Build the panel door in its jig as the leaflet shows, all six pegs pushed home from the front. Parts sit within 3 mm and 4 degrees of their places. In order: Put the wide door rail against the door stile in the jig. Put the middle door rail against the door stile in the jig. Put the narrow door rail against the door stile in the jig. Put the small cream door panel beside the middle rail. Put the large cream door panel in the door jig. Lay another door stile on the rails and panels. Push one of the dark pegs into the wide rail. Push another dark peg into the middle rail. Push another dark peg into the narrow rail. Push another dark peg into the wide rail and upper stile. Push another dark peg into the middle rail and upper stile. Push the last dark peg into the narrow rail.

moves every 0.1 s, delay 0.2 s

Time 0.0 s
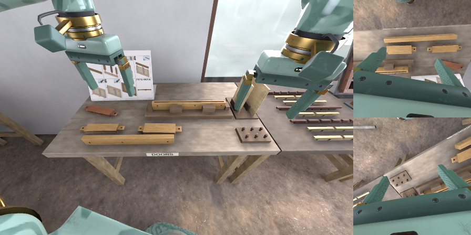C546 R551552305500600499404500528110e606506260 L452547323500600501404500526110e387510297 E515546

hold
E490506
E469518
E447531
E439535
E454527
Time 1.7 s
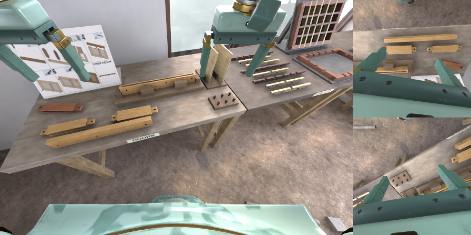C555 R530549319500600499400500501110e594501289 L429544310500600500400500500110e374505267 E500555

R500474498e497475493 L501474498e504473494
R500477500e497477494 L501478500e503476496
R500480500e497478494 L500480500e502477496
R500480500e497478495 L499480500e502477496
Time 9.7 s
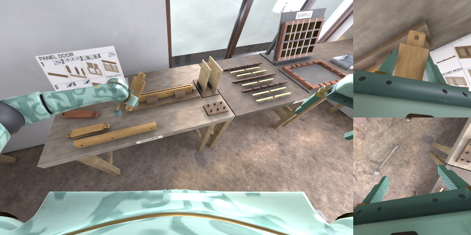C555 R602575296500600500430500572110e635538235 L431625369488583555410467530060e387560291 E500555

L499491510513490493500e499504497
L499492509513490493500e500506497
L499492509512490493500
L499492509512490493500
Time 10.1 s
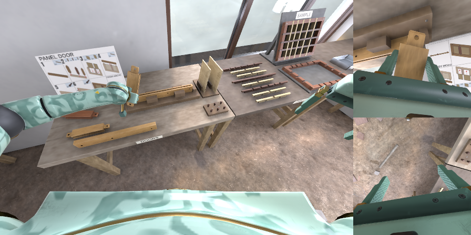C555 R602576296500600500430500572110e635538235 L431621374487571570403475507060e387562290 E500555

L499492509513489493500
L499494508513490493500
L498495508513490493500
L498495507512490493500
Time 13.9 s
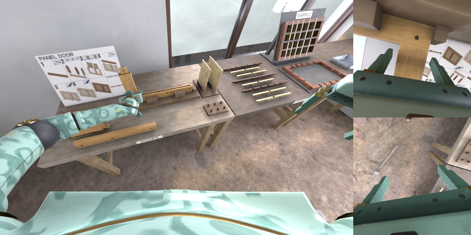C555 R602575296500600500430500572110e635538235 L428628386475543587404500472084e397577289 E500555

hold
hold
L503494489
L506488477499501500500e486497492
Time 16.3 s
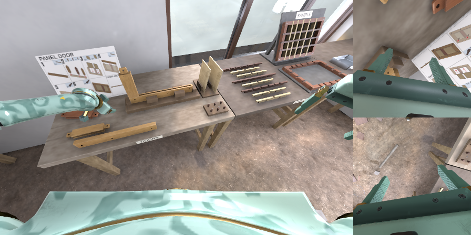C555 R602576296500600500430500572110e635538235 L394628362484582555436449558081e371550277 E500555

L472504493490511511500
L472505492489511511500
L473504493490510510500
L473504493490510510500
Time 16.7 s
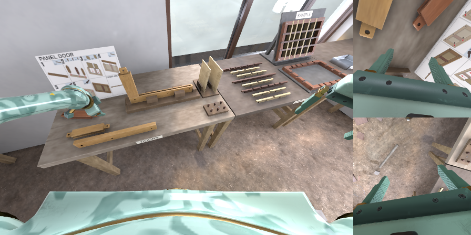C555 R602575296500600500430500572110e635538235 L382631359479587544456451575081e370548276 E500555

L473504494490511511500
L473505494490511511500
L475505494490511510500e503497506
L476504494490511510500
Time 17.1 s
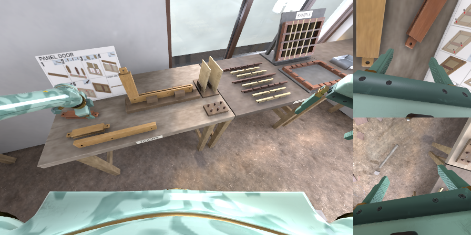C555 R602575296500600500430500572110e635538235 L371633356472589535474457587081e371548276 E500555

L477504495490511511500
L477504495490511511500
L479504495490510510500
L480505495490510510500
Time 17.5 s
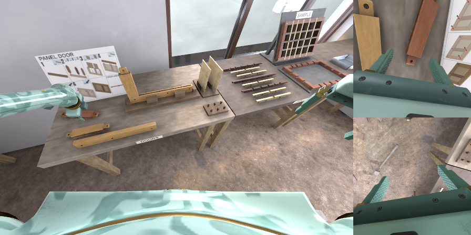C555 R602575296500600500430500572110e635538235 L360635354462589526498471596081e372547279 E500555

L482504495490511511500
L484504496490511511500
L486504496491510510500
L487503496491509509500
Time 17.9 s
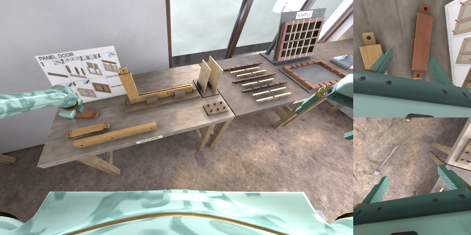C555 R602575296500600500430500572110e635538235 L352637352452585519517488598081e375549281 E500555

L491502498493508507500
L494502499495506505500
L497501499497503503500
hold
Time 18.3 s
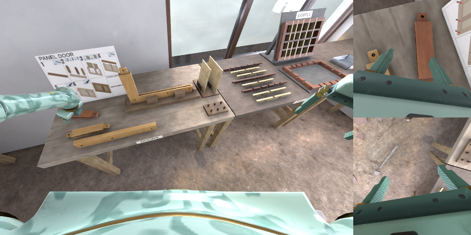C555 R602575296500600500430500572110e635538235 L348638351446582516528499596081e377551283 E500555

hold
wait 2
B503499502
B507498505
B511497508
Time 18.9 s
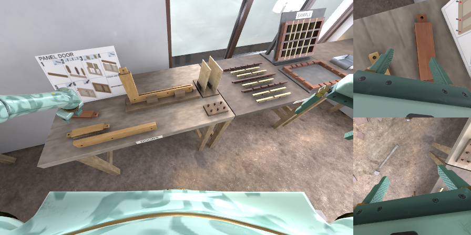C555 R602575296500600500430500572110e635538236 L348638351445582516529500596081e377551284 E500555

B514495510
B517494512
B519494514
B522493515
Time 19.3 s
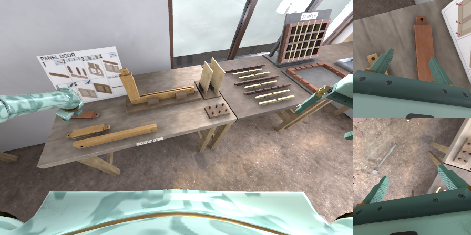C555 R602575296500600500430500572110e635538235 L348638351445582516529500596081e377551284 E500555

L499500500 B524492517
B526492519
B528492520
B529491520
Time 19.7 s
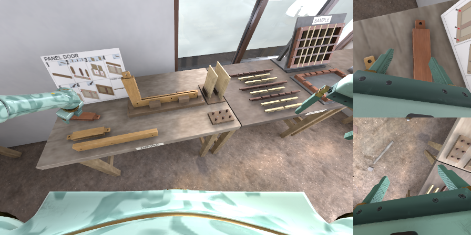C555 R602575296500600500430500572110e635538238 L348638351445582516529500596081e377551284 E500555

B530491521
B530491521
B530491522
B529491521
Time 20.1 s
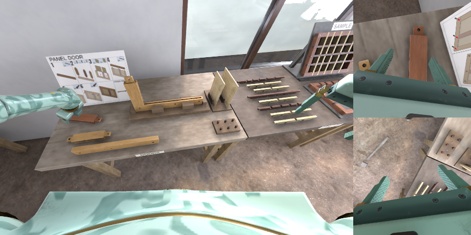C555 R602575296500600500430500572110e635538238 L348638351445582516529500596081e377551284 E500555

B529491521
B528491520
B526492518
B523493516
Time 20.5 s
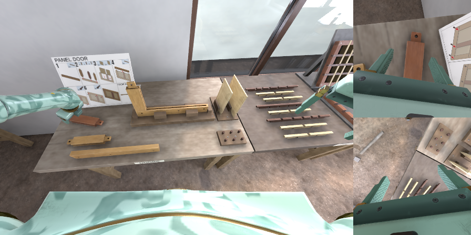C555 R602575296500600500430500572110e635538238 L348638351445582516529500596081e377551284 E500555

B522493515
B519494514
B516495512
B513496509
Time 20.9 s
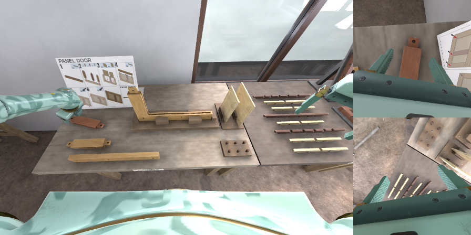C555 R602575296500600500430500572110e635538237 L348638351445582516529500596081e377551284 E500555

B509497506
B506498504
hold
hold
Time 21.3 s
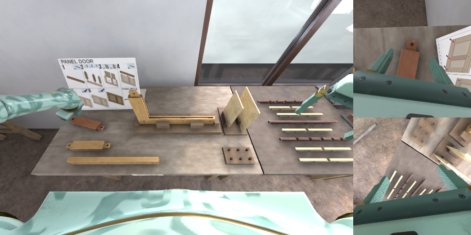C555 R602575296500600500430500572110e635538236 L348638351445582516529500596081e377551283 E500555

hold
hold
hold
L500510499501500500500
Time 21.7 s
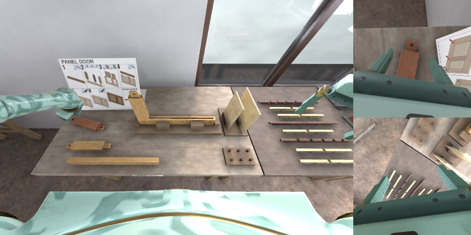C555 R602575296500600500430500572110e635538236 L348638351445582516529500596081e377551284 E500555

L500520497
L500523497501499501500
L500522499
L500516500
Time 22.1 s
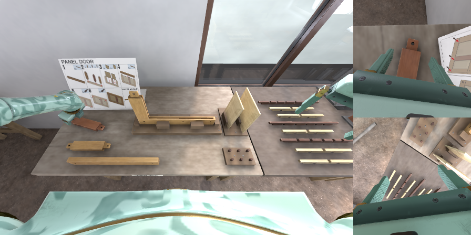C555 R602575296500600500430500572110e635538235 L348644350445582517528500596081e379555285 E500555

L500509499501500499460
L500503499501500499460
L500501499500500500460
L500500500500500500460
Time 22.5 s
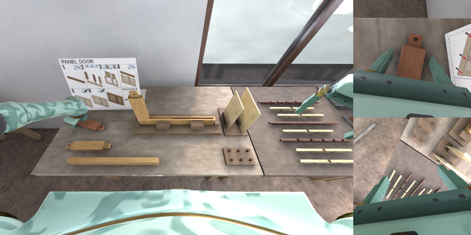C555 R602575296500600500430500572110e635538235 L348650350445582517528499596061e381558286 E500555

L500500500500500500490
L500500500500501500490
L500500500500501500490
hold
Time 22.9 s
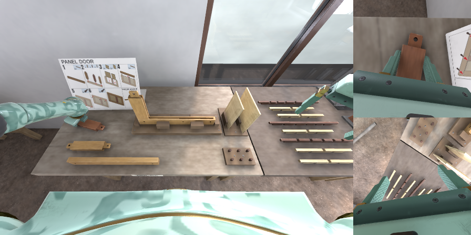C555 R602575296500600500430500572110e635538235 L348650350445582517528499596049e381558286 E500555

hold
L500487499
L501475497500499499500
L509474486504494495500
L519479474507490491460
